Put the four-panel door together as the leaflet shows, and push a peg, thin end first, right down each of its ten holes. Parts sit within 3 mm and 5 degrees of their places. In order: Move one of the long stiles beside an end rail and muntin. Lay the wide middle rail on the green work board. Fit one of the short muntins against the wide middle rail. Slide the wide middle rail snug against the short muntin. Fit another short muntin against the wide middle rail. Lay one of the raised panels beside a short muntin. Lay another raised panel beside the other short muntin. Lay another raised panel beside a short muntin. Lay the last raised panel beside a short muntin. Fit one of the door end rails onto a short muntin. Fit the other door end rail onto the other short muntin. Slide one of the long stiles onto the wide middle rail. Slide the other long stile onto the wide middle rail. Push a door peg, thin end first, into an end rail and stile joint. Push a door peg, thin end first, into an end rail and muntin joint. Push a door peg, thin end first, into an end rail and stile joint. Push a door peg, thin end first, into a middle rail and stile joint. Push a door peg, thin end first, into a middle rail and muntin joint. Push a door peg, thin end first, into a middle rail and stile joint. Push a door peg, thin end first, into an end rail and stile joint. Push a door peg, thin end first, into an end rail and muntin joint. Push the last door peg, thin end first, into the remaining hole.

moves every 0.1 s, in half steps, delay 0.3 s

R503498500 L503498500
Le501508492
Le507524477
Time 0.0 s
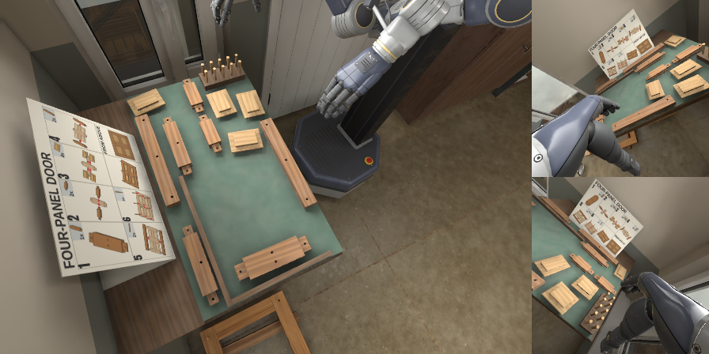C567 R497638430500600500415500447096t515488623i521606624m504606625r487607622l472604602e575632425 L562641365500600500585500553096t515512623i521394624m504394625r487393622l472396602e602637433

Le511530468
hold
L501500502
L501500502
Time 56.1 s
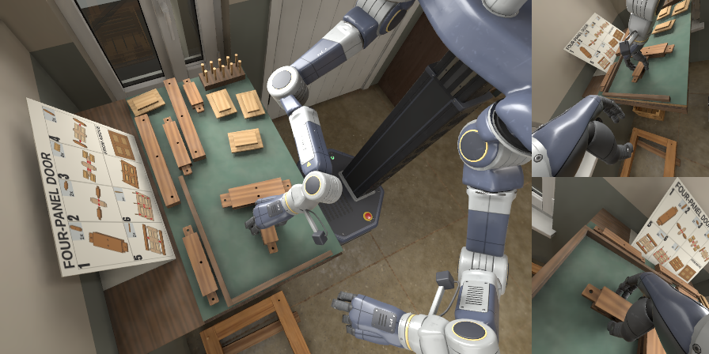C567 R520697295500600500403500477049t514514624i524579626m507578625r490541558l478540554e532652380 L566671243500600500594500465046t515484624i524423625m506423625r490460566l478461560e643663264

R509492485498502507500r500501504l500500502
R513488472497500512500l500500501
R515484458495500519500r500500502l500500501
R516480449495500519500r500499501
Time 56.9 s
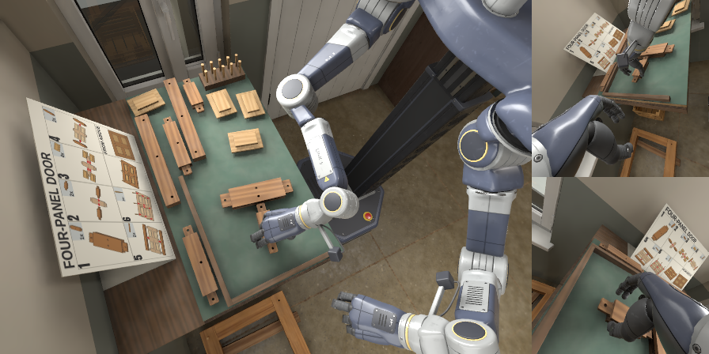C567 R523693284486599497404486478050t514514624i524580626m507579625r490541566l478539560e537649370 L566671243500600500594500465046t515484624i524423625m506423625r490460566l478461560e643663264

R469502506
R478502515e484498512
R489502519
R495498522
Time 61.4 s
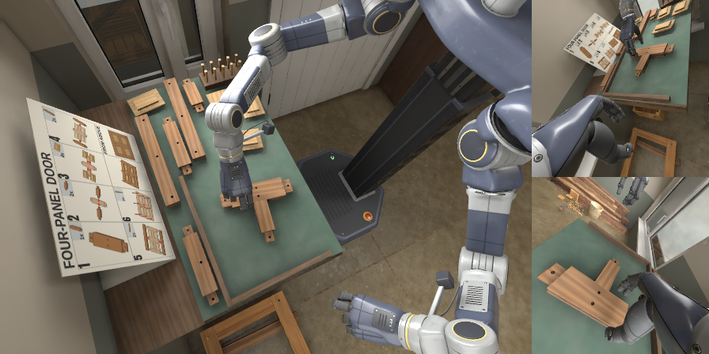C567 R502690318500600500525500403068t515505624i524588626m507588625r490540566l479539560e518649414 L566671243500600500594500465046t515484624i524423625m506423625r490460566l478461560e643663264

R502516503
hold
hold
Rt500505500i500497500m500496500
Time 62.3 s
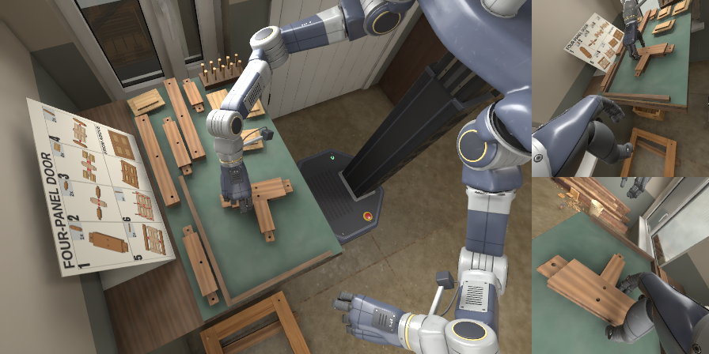C567 R502697318500600500525500403062t515508624i524586626m507585625r490540566l479539560e520651415 L566671243500600500594500465046t515484624i524423625m506423625r490460566l478461560e643663264

Rt500499500i500495500
Rt501506500i499497500m500496500r500500499l500500499
Rt501514498i499494499m500492499r500500497l500500497
Rt501522497i499492499m500489498l501500497
Ri499491499m500491498r500500497
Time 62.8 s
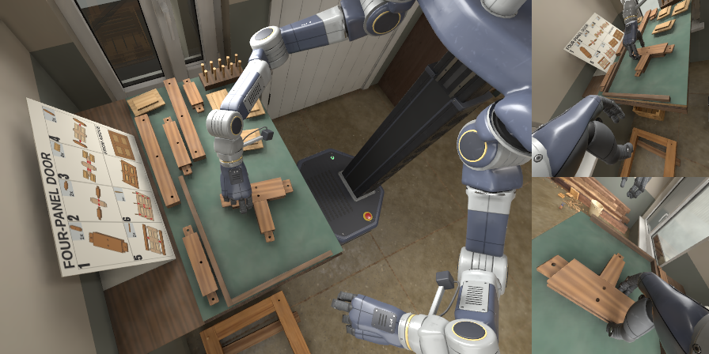C567 R502697318500600500525500403055t515512624i524582626m506583625r490540566l479539560e520651415 L566671243500600500594500465046t515484624i524423625m506423625r490460566l478461560e643663264

Rt501521497i499489499m500489498r500500497l501501498
R503498500500498500500i499488499r500500497l501500498
R503498495500492500500r500500497l500500498
R507496489500488500500r500500497l500500498
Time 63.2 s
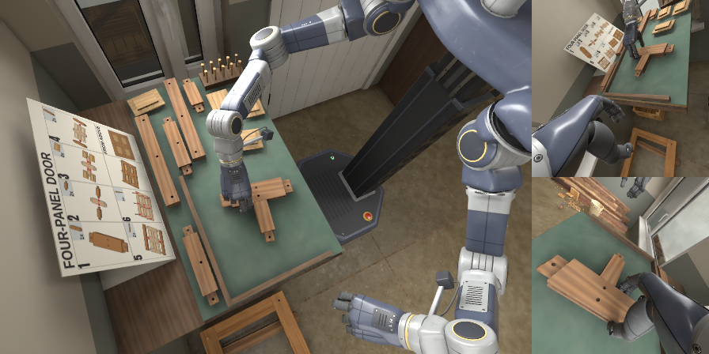C567 R502697318500600500525500403051t515515624i524581625m506581625r490540563l479539557e519651415 L566671243500600500594500465046t515484624i524423625m506423625r490460566l478461560e643663264

R509496485498484501500
R510498484498482501500i499490499r500501497l500501498
R510498487500484500500
R507498492500488500500
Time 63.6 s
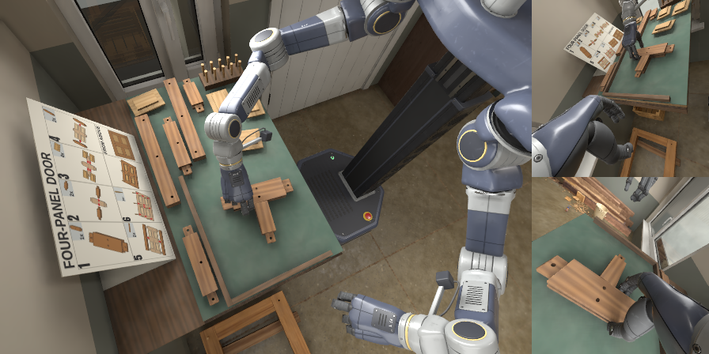C567 R502697317500600500530500405051t515514624i524580625m507580625r490540560l479540554e519651412 L566671243500600500594500465046t515484624i524423625m506423625r490460566l478461560e643663264

R503498498r499501499l500501499
R503498500500498500500
hold
Rm499490498r500502499
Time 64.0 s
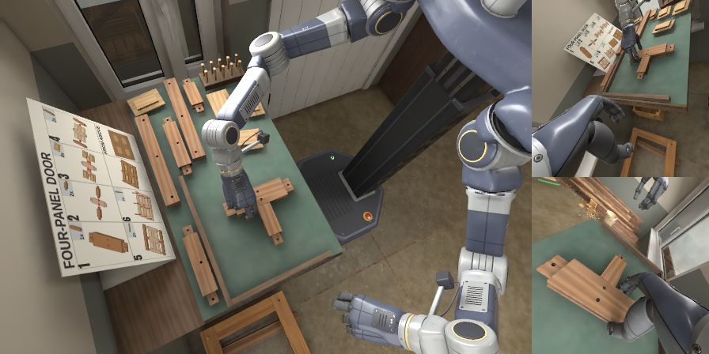C567 R504697313500600500542500409051t515514624i523580625m507580625r490541557l479541552e519649407 L566671243500600500594500465046t515484624i524423625m506423625r490460566l478461560e643663264

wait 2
Rt501511499i500495500m500495499r500499500
Rt501500500i501500500m501500500
Rt500499500i500501500m500501500
Rt500498500i500503500m500503500
Rt500497500i499504500m500504500
Rt500494500i500506500m500506500r500499502l500499501
Ri500504500m500504500r500499504l500499503
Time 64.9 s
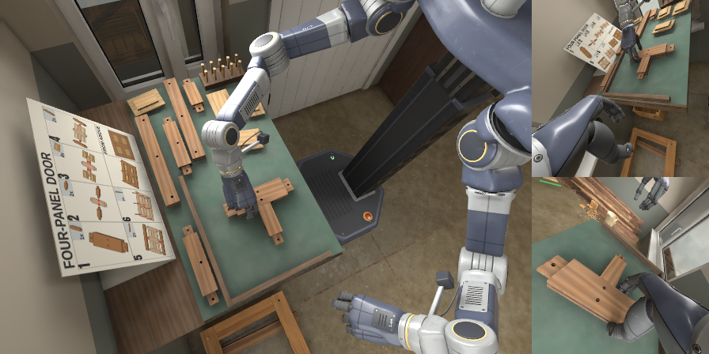C567 R504697313500600500542500409054t515512624i524582626m507581625r490542556l478542551e519649406 L566671243500600500594500465046t515484624i524423625m506423625r490460566l478461560e643663264

Rl500499503
Rt500499500r500499506l501498504
Rl501499505
R501488502r500500504
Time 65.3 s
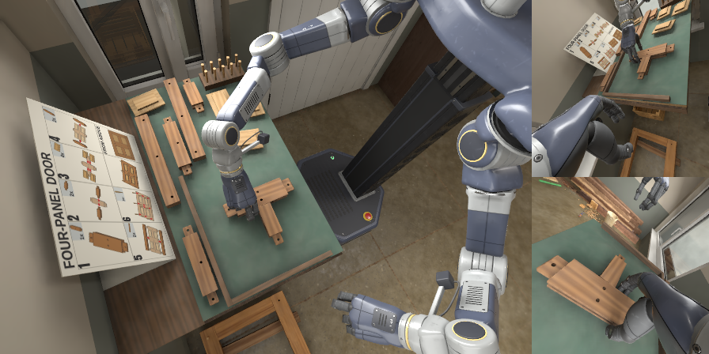C567 R504697313500600500542500409065t515507624i524587626m506587625r490541558l478541553e519649406 L566671243500600500594500465046t515484624i524423625m506423625r490460566l478461560e643663264

R501472502r500500502l500500502
R502462503r500500502l500500501
R501464504l500500501e491480502
R500474503
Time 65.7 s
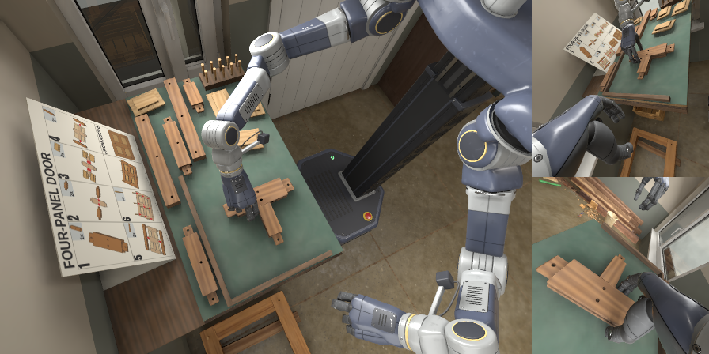C567 R504696313500600500542500409066t515506624i524588626m506587625r490540564l479539558e519649406 L566671243500600500594500465046t515484624i524423625m506423625r490460566l478461560e643663264

hold
hold
hold
Ri500501500m500499500
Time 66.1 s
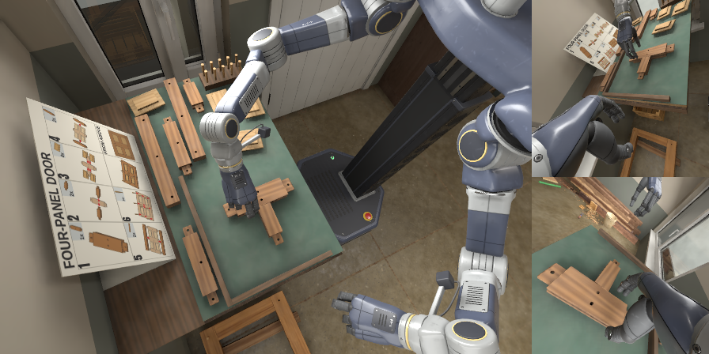C567 R504689313500600500542500409066t515506624i524588626m506587625r490540566l478539559e517645407 L566671243500600500594500465046t515484624i524423625m506423625r490460566l478461560e643663264

Rt500496500i498505500m499487496
Rt500489500i495512500m498466480
Rt501484499i494514499m499461462
Rt501486499i494512498m501473459
hold
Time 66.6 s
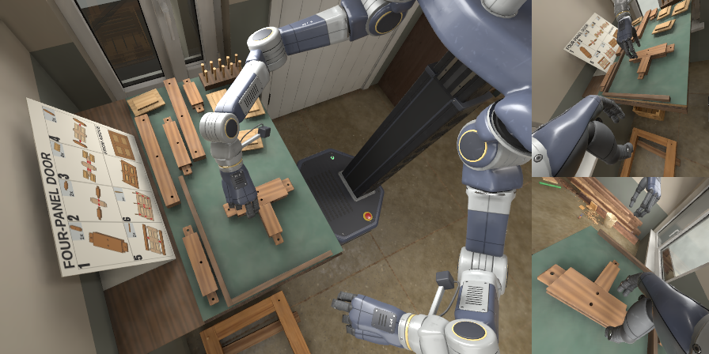C567 R504689313500600500542500409066t515505625i523589626m506584625r490540566l478539559e517645407 L566671243500600500594500465046t515484624i524423625m506423625r490460566l478461560e643663264

Rt500497499m501497490
Rm501499494
hold
R502498512t500513501i500492501
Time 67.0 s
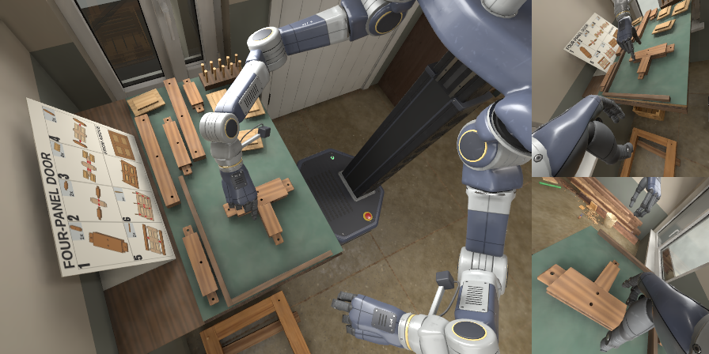C567 R504689313500600500542500409071t515488623i516605624m506544580r490540566l478539559e517645407 L566671243500600500594500465046t515484624i524423625m506423625r490460566l478461560e643663264

R502496524500502500500t500517500i500488501
R501496543500504500500t500515497i500488500
R499496560500508500500t500511491i500493498
R499496570500508500500t500512484i499490488
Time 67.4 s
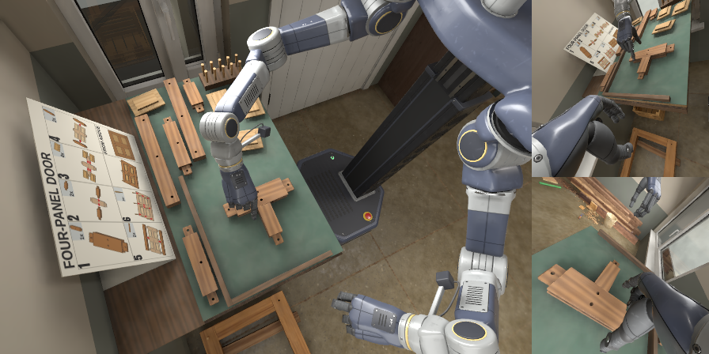C567 R504689314500600500542500409067t515491624i515603625m507543575r490540566l478539559e517646407 L566671243500600500594500465046t515484624i524423625m506423625r490460566l478461560e643663264

R500496574499508498500t500509489i500489487e509512569
R499498575500508500500t499503502i500493496m500500499r500500499l501500499
R500498574500508500500t500499500i500500497m499500500r500500501l501500500
R500500574500508500500t500501498i500500499r499500500
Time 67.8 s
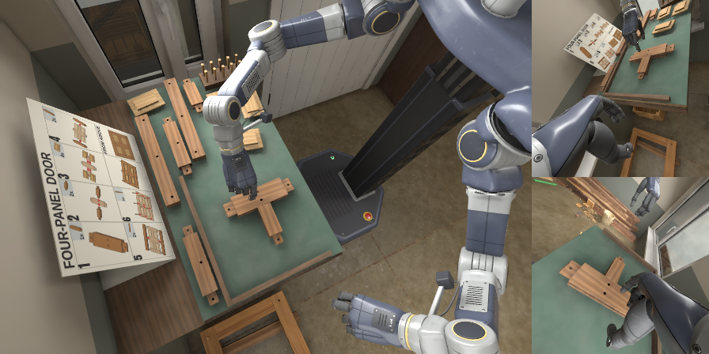C567 R504688325500600500538500407039t516511615i515587623m507543575r490540566l478539559e518649419 L566671244500600500594500465046t515484624i524423625m506423625r490460566l478461560e643663264

R499502575502510499500t500507495i501494497m500500498r500500498l500500499
R500506574502510499500t500501496i500499495m500501500r500501500l500500501e528512557
R499510572500508500500t499499501i500500499r501500500l500499500e529512556
R498514568500508500500t500503500i500496499m500500498r500500498l500500498e533514551
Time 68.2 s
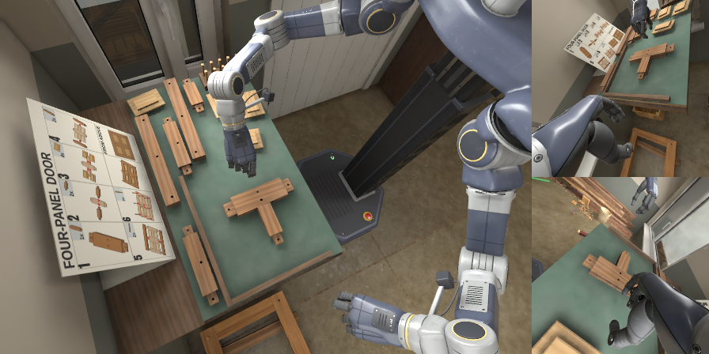C567 R504688342499600499532499405032t516515611i515580614m506543574r490540566l479539559e523653435 L566671244500600500594500465046t515484624i524423625m506423625r490460566l478461560e643663264

R500516564502506499500t500500499i500501500m500500501r500500501l501500500
R500516551502504499500t501504497i501496498m500500499r500500499l500501499
R501518530500504500500t501507497i501494497m500500497r500500497l500501498
R501514514t501509497i502490495m500500497r500500497l500500497
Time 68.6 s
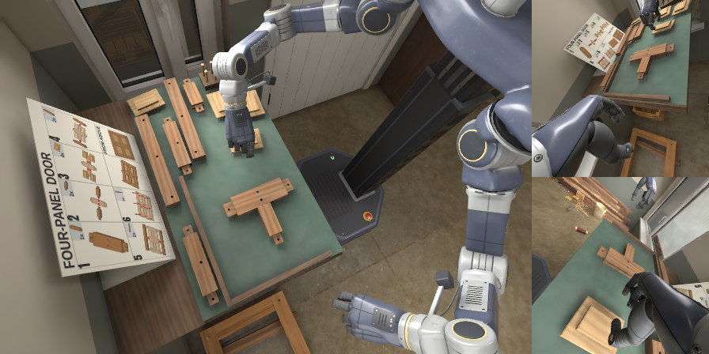C567 R503690357500600499525500403029t515517610i515577612m506544573r490540565l479539559e530656448 L566671244500600500594500465046t515484624i524423625m506423625r490460566l478461560e643663264

Rt500494500i500505498m500500502r500500502l500500502
R500502503r500500502l500499503
R501500502r500500502l500500502
Rr500500501l500500501
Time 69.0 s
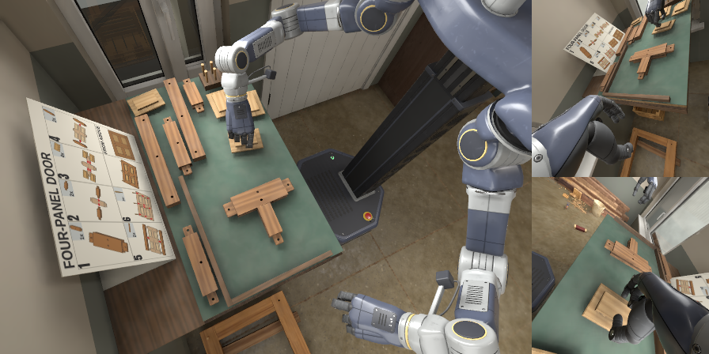C567 R503694365500600499522499402017t516525606i517570608m506544571r490540562l479540556e536659452 L566671244500600500594500465046t515484624i524423625m506423625r490460566l478461560e643663264

hold
hold
R501510502
R501522502
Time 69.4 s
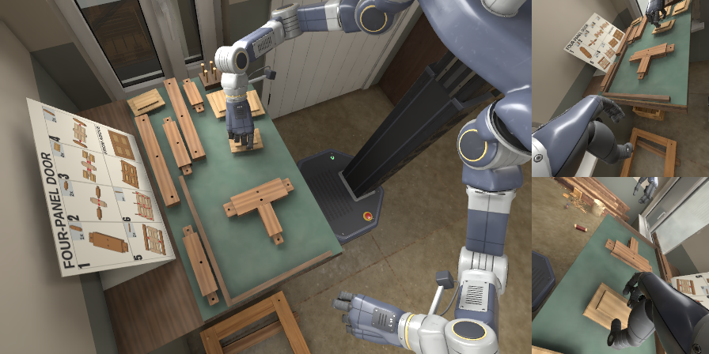C567 R503694365500600500522500402031t516515607i516578608m506544574r490540565l479539559e536659452 L566671244500600500594500465046t515484624i524423625m506423625r490460566l478461560e643663264

R501524502
R501520502
R501512502
hold
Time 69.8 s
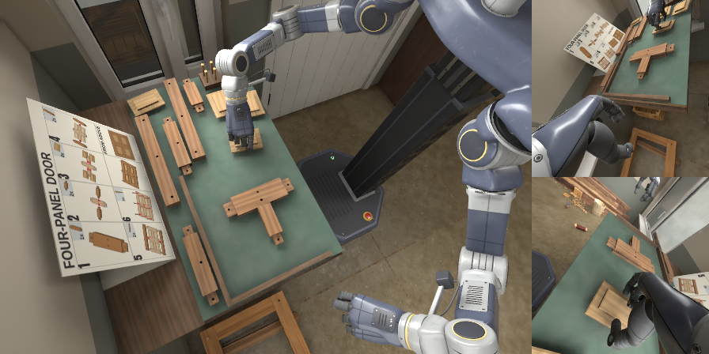C567 R503697365500600500522500402031t516515607i516578608m506544574r490540566l478539560e537660452 L566671244500600500594500465046t515484624i524423625m506423625r490460566l478461560e643663264

hold
hold
Rt500505499i500495500
hold
Ri500495500
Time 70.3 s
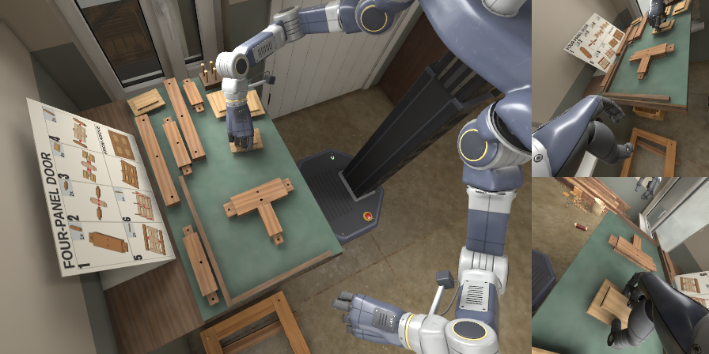C567 R503699365500600500522500402030t516516607i516578608m506544574r490540566l478539560e537661452 L566671244500600500594500465046t515484624i524423625m506423625r490460566l478461560e643663264

Rt501504500i501495500
Rt500499500
Rt501500500i500499500
Rt500503499i500497499m500500498r500500499l500500498
Rt500506499i500495499m500500497r500500497l501500497
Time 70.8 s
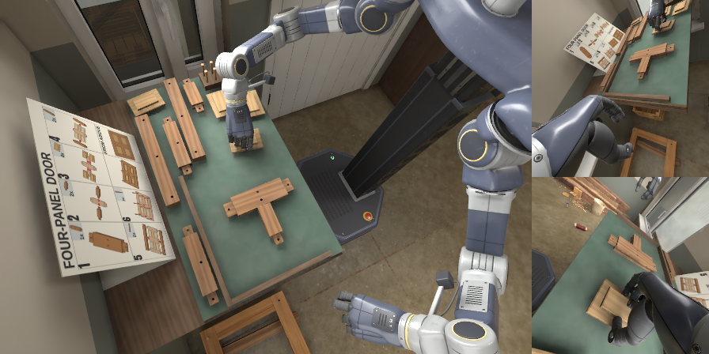C567 R503699365500600499522499402024t516519606i517573607m506544574r490540566l478539559e538662452 L566671243500600500594500465046t515484624i524423625m506423625r490460566l478461560e643663264

R502502509t500506499m500500497
R501500520t501506499i501494499m500500497r500500497l501501497
R500500528m500500497r500500497
R501500530t501506499i501493499m500500497l500500498
R502500522m500500497r500500497l500500498
R502502512m501500497l500500498
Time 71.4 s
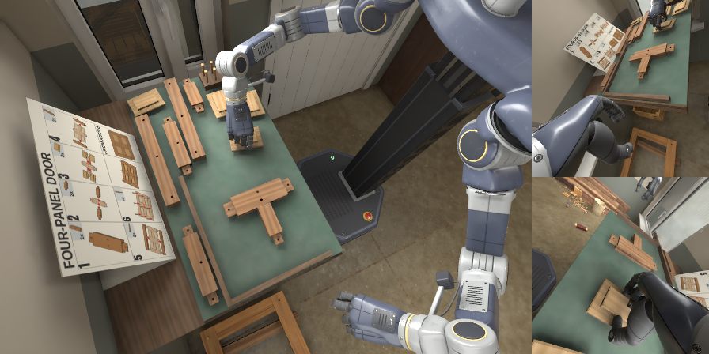C567 R503699367500600500522500402023t516521606i517573607m506544570r491540562l479540556e538662453 L566671243500600500594500465046t515484624i524423625m506423625r490460566l478461560e643663264

Rm501500497r499501497l500501498
hold
Rm500500497l500501498
R501500502m500501498r500501499
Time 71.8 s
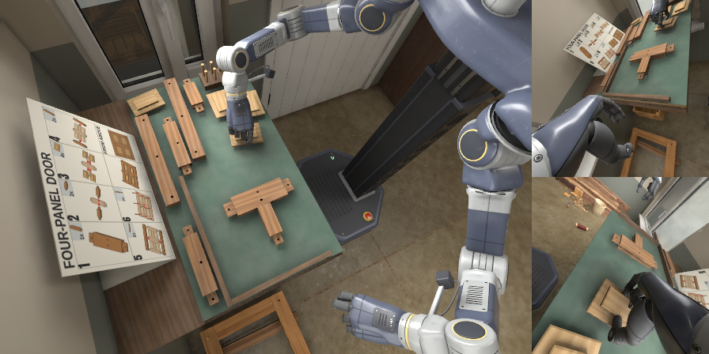C567 R503699371500600499522499402023t517521606i517573607m506544566r491540559l479540553e541662455 L566671244500600500594500465046t515484624i524423625m506423625r490460566l478461560e643663264

hold
hold
Rt500506498r500501499l500501500
L501498502
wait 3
Rt500504499i501495499r500501500
